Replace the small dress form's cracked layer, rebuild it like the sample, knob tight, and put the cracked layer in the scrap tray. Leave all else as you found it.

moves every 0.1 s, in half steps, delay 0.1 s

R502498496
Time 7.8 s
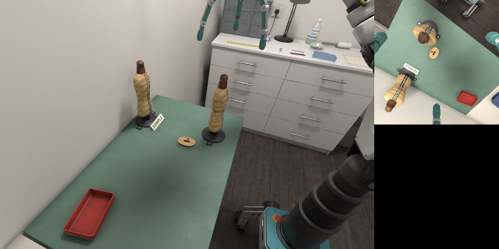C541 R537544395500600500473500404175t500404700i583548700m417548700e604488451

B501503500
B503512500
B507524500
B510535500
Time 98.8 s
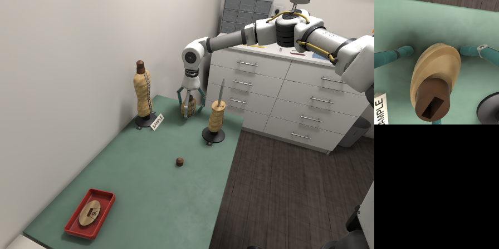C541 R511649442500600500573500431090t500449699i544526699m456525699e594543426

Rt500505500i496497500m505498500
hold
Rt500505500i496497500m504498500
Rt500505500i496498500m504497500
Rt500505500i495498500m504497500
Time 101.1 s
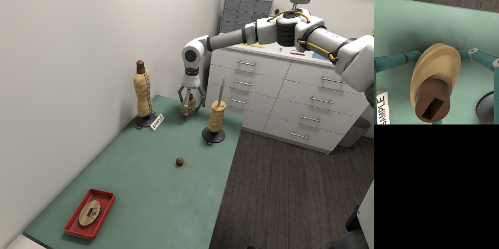C541 R511645443500600500573500432058t500466699i530518699m469519699e595542426

R512390482500488500500
R516382478500488500500
R521382472500488500500
R525384468500486500500e534472503
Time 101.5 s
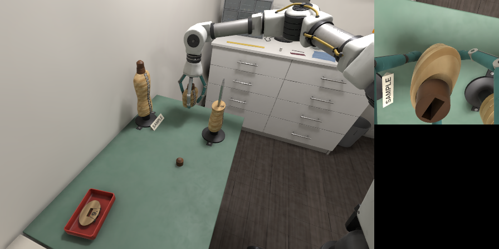C541 R513628440499600500577501437058t500465699i530518699m469519699e602537427

R527386465500486498500e534470501
R531388461500486498500m513490497
R535390457500486498500
R535392453498486500500
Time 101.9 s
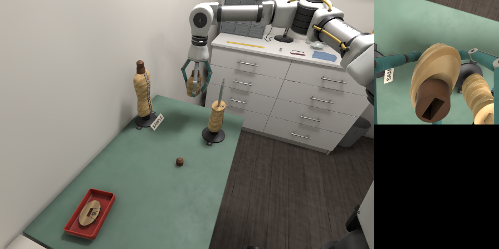C541 R517610435500600501582501443058t500465699i530518699m469518699e608532427

R539394451498486500500
R541396447500488498500
R543398445500488498500
R545402441500486498500
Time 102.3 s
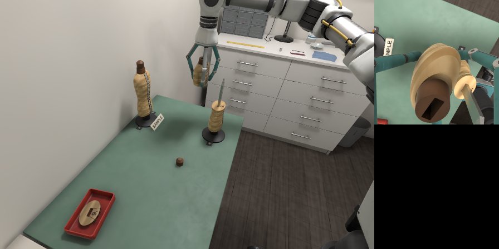C541 R523593427499600500586501449058t500465699i530518699m469518699e613530427

R547404439500486498500
R551410435500486500500i488491497e530488499
R553416429500486500500
R555438429500488500500
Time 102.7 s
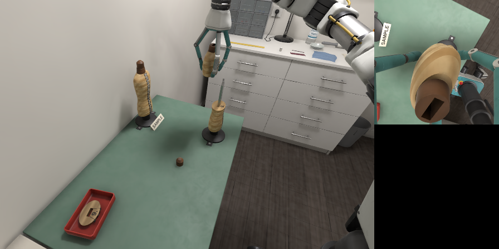C541 R531578417499600500590501456058t500465699i530518699m469518699e617528427

R553470431500488498500
R543502445498490498500
R527524465498492498500
R514528482
